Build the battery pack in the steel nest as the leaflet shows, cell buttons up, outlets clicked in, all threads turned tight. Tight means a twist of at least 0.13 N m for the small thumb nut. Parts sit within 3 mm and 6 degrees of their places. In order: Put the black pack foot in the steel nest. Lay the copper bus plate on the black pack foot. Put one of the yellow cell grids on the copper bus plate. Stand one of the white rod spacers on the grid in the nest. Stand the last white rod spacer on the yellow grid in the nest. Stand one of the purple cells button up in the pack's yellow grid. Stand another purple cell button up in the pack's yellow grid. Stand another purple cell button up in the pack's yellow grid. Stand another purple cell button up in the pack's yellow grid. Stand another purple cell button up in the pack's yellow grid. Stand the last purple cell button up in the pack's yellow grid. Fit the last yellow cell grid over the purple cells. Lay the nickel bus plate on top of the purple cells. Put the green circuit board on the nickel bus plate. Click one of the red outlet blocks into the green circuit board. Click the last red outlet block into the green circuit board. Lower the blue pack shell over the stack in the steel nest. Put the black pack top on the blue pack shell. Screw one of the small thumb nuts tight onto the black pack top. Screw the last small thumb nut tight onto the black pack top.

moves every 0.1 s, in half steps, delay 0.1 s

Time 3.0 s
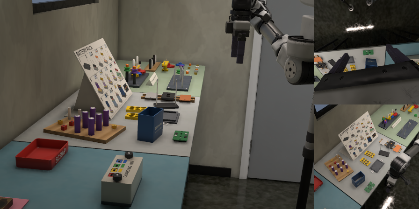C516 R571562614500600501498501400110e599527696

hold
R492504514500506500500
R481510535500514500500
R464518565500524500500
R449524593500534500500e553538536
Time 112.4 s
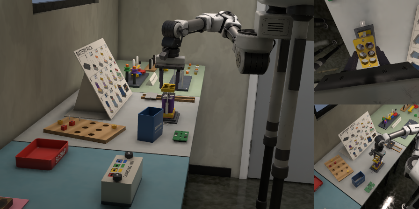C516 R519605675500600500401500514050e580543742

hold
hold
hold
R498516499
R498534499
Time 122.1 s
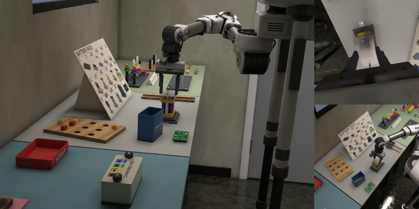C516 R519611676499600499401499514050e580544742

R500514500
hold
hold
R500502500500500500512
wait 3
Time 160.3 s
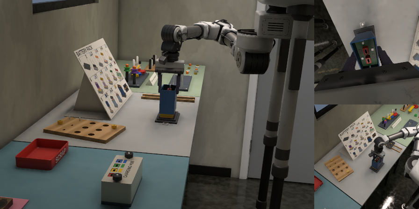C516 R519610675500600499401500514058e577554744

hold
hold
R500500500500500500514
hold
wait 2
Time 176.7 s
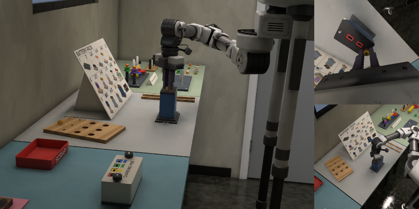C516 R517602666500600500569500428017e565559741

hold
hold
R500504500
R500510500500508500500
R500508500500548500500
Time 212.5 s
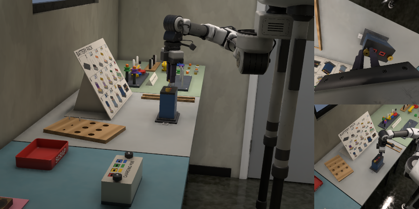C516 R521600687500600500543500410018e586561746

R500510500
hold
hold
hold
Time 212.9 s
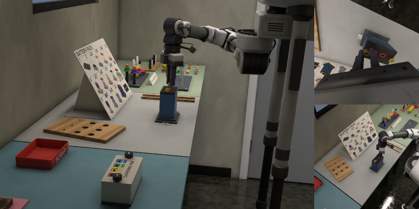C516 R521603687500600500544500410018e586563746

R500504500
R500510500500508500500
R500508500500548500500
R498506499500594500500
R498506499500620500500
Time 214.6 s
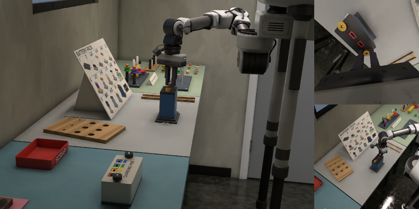C516 R521604687500600501424500565018e592539742

R497504501498626499500e501496498
R497504501498626499500e500500500
R498504499500626500500e500498500
R498504499500626500500e498508504
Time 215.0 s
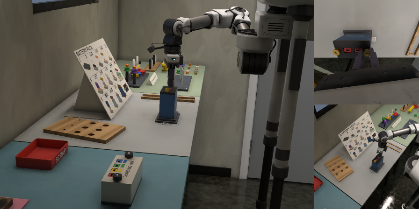C516 R521604687501600500502500600018e592538742

R497504501500626500500e499504502
R497504501500626500500e499504502
R498504499500626500500e502500501
R498504499500626500500e500508504
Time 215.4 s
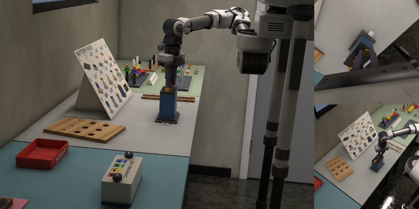C516 R521604687500600500579499562018e592538742

R498504499500626500500
R498504499500626500500
R500504500499618502500e509470489
R500504500499576502500
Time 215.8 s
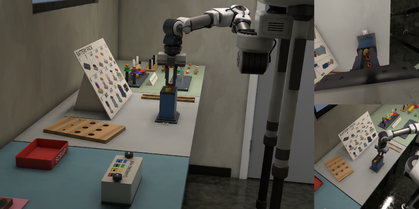C516 R521604687500600500598500479018e593535740

R498504499500532500500e498508504
hold
hold
R498502499500498500510
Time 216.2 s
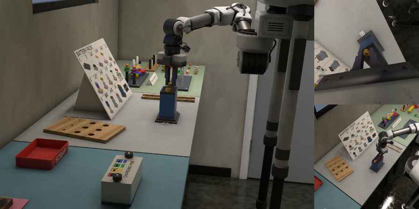C516 R521604687500600500585500447018e593534740

R498502499500488500507
R498502499500446500500
R497502501500402500500
R497502501500378500500
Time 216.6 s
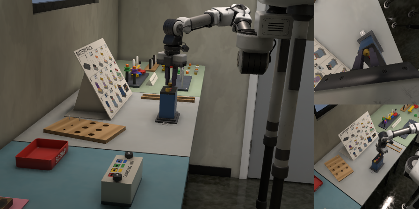C516 R521604687500600500592500460018e593536741

R500500500500374500500
R500500500500374500500
R500500500500374500500
R498500499500374500500e487552511
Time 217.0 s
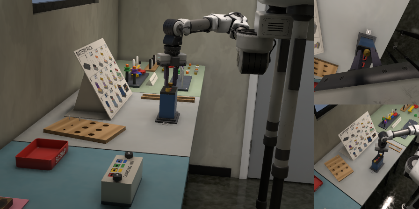C516 R521604687500600500589500545025e591545744

R498500499499374502500
R500500500499374502500
R500500500502374501500
R501500498502372501500e492520502
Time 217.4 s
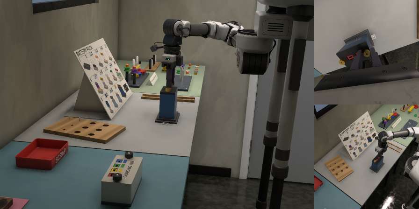C516 R520604687500600500521500598025e589556746

R501500498500372500500e498498499
R501502498500374500500
R500500500500374500500e498500499
R500500500500374500500e500498500
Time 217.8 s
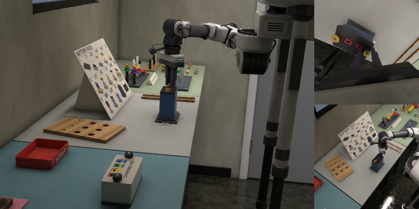C516 R521604687500600500437500578025e588558746

R502500501502374501500
R501500498500374500500e502494501
R500500500500374500500
R502500501500374500500e503494499
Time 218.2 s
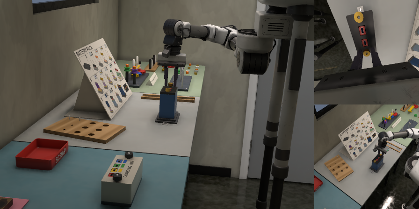C516 R521604687500600500400500500025e587559746

R500502500500372500500e504494500
R500500500500374500500
R500500500500374500500e499506502
R499500502500374500500e502498501
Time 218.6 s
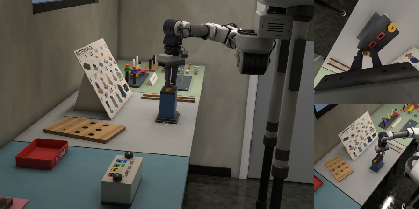C516 R521604687500600500438500422025e588558746

R501500503502374501500
R502500501500374500500
R500500500500382500484
R500500500500424500500
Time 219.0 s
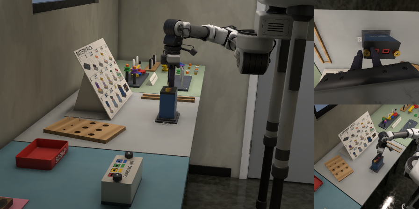C516 R521604687500600500522500402025e587561746

R500500500500480500500
R500500500500548500500
R500500500500598500500
R500500500500622500500
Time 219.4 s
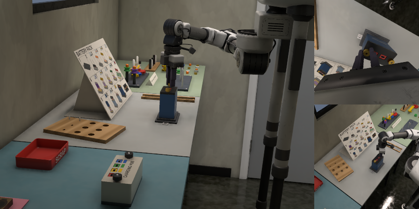C516 R521604687500600500541500409018e586563746

R500500500500626500500e512452495
R498500499500626500500
R498500499500626500500
R498500499500626500500
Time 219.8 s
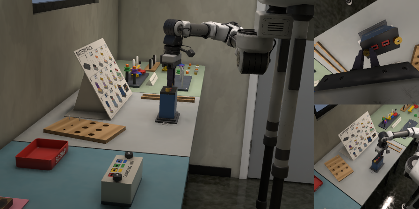C516 R521604687500600500456500410018e589554746

R498500499500626500500
R498500499500626500500
R498500499500626500500
R498500499500626500500
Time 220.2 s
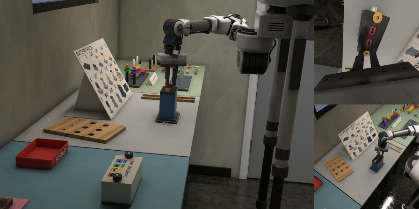C516 R521604687500600501403500478018e590545744

R498500499499626502500e508470490
R498500499499628502500e505488496
R498500499498628499500e499504502
R498500499498626499500e499504502
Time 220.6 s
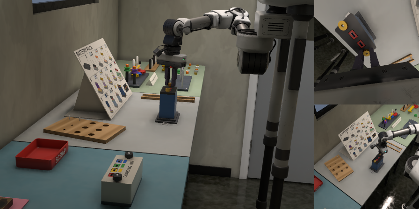C516 R521604687500600501422500562018e592539742

R500500500500626500500e503494499
R500500500499626502500e504496497
R500500500499626502500e503498499
R500500500498626499500e499506502
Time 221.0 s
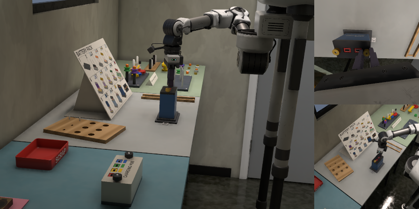C516 R520604687500600500499500600018e592538742

R500500500498626499500e500502500
R500500500498626499500e501508503
R500500500500628500500e502500501
R500500500500628500500e501504503
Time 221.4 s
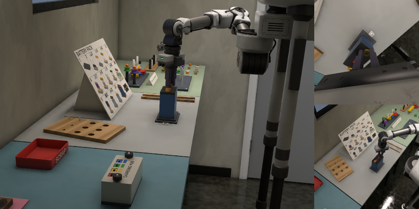C516 R521604687500600500577500563018e592539742

R500500500500626500500
R500500500500626500500e506470489
R500500500500618500500e504490497
R500500500500578500500
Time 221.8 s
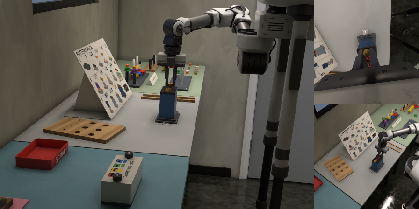C516 R521604687500600500598500479018e593535741

hold
hold
hold
R500500500500498500510
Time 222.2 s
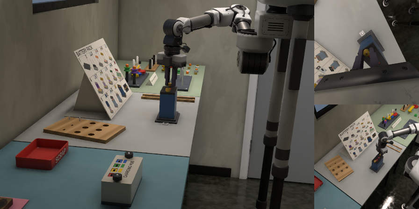C516 R521604687500600500585500447018e593536741

R500500500500488500507e499516506
R500500500500446500500
R500500500500402500500
R500500500500380500500
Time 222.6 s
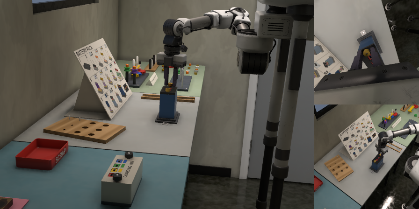C516 R521604687500600500595500470027e592539742

R500500500500376500500
R500500500500374500500
R500502500500372500500
R498502499500374500500e487552511
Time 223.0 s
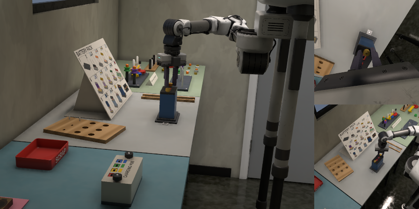C516 R521604687500600500584500554025e590548744

R498500499502374501500
R500500500500374500500
R500500500500374500500
R498500499500374500500e499506502
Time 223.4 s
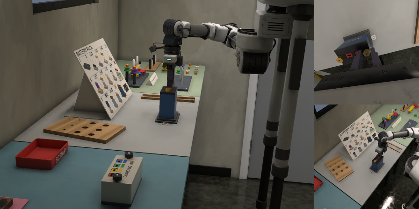C516 R520604687500600500510500599025e588557746

R501500498500374500500e500498500
R503500499500374500500e503494499
R501500498499372502500e503498499
R500500500499372502500
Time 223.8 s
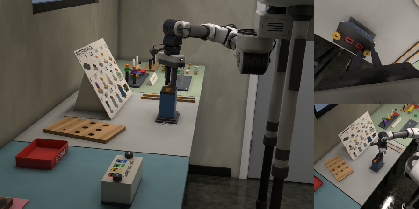C516 R521604687500600500429500570025e587558746

R500500500500374500500e500500500
R500500500502374501500e500496500
R502500501502374501500
R502500501500374500500e503494499
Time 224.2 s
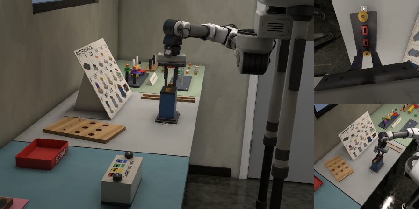C516 R521604687500600500401500488025e588558746

R500502500500374500500e503494499
R500500500500374500500e503492499
R500500500500372500500e502498501
R501500503500374500500
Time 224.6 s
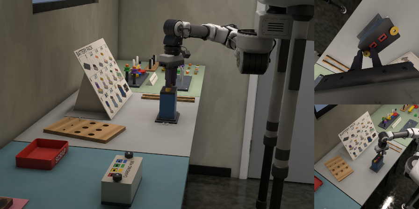C516 R521604687500600500447500415025e588559746

R500500500500374500500
R500500500502374501500
R500500500502382501484
R500500500500426500500
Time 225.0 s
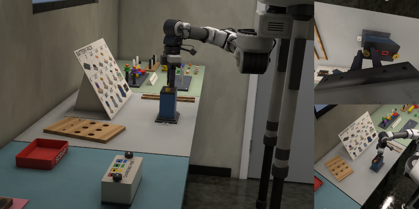C516 R521604687500600500532500405025e587563746

R500500500500480500500
R500500500500546500500
R500500500500596500500e510466499
R500500500500622500500
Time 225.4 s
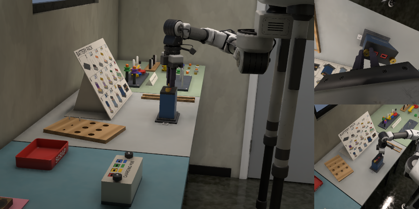C516 R521604687500600500532500405017e586565746

R500500500500628500500
R500500500500628500500
R500500500498626499500
R498500499498626499500
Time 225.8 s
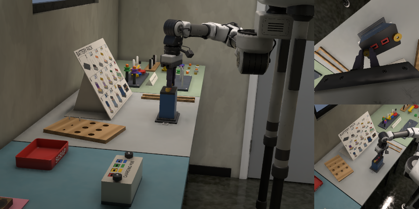C516 R521604687500600500446500416017e588556746

R498500499498626499500
R500500500500626500500
R500500500500626500500
R500500500500626500500
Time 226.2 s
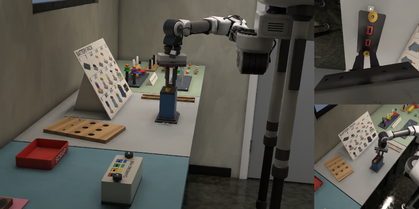C516 R521604687500600500401500489017e590548744

R498500499500626500500
R500500500498628499500e503472490
R500500500498628499500e503484495
R500500500498626499500e499504502
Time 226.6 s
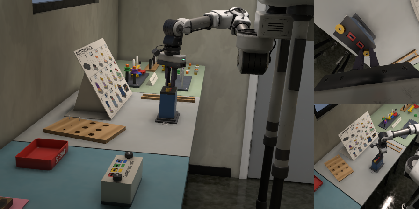C516 R521604687500600500429500571017e592539742

R500500500500626500500e498498499
R500500500500626500500e499506502
R500500500498626499500e501498498
R500500500498626499500e499506502
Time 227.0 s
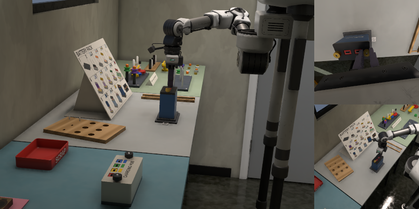C516 R520604687500600500510500599017e592539742

R500500500498628499500e500498500
R500500500500628500500e500498500
R500500500500626500500e502500501
R500500500498626499500e502502501
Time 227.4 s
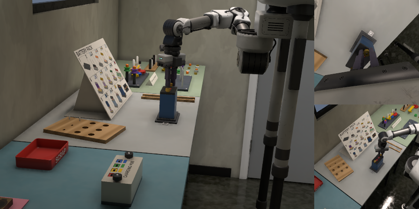C516 R521604687500600500584500554017e592538742

R500500500498626499500e502500501
R500500500500626500500
R500500500500618500500e507466488
R500500500500578500500
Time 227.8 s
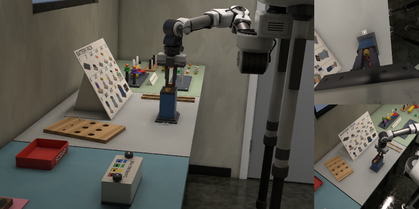C516 R521604687500600500595500469017e592537741

R500500500500532500500
hold
hold
R500500500500498500510
R500500500500488500508
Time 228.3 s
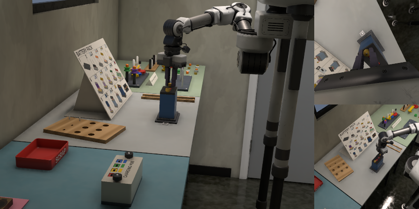C516 R521604687500600500585500447017e593533740

R500500500500446500500
R498500499500402500500
R498500499500378500500
R500500500500374500500
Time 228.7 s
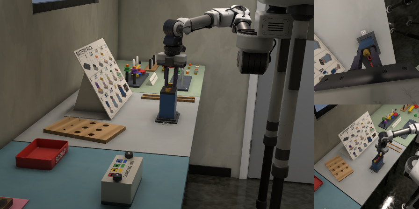C516 R521604687500600500598500480025e592537741

R500500500500374500500e490554515
R499500502502374501500
R500500500502374501500
R500500500500374500500
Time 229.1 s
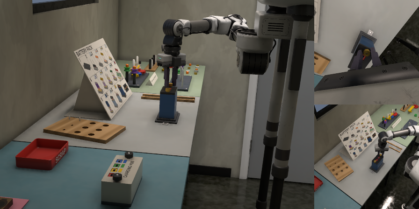C516 R520604687500600500577500564025e590548744

R498500499500374500500
R500500500500374500500
R501500498500374500500
R501500498500374500500e496514503
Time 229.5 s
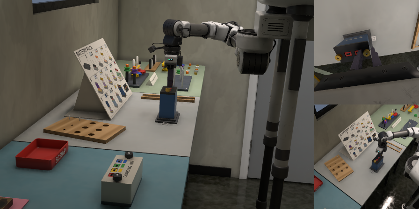C516 R520604687500600500499500600025e588556746

R500502500500374500500e499506502
R500500500502374501500e500500500
R501500498500372500500e502496501
R501500498500372500500
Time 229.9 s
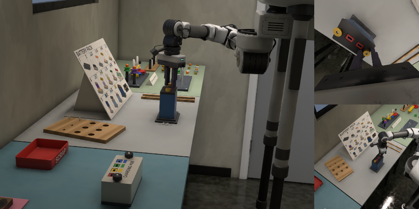C516 R520604687500600500422500562025e587559746

R502500501500374500500e502504501
R500502500500374500500e504492500
R500500500500374500500
R500498500500374500500e503492499
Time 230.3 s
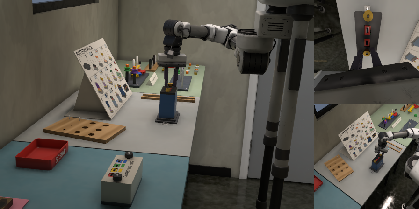C516 R521604687500600500403500477025e588558746

R500500500500374500500e502500501
R501500503500374500500
R500500500500374500500e502498501
R500500500500374500500e503492499
